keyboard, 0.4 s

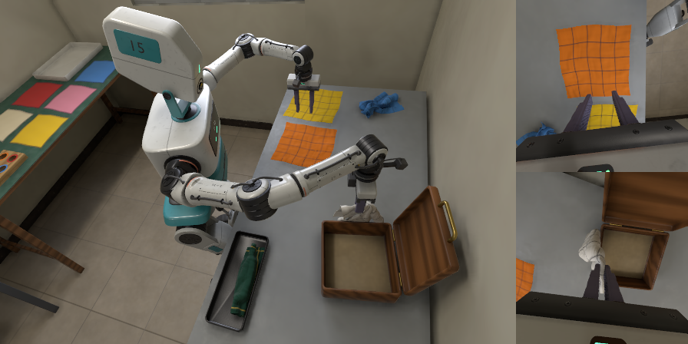R 193 844 505, 0 100 -1, -14 0 -99, 11. L 75 905 1057, -1 100 -1, -96 0 27, 48. Base. Camera 1052, -11 77 62, 99 15 0

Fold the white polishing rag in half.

R> x5 L> d1 r1 w2 z3
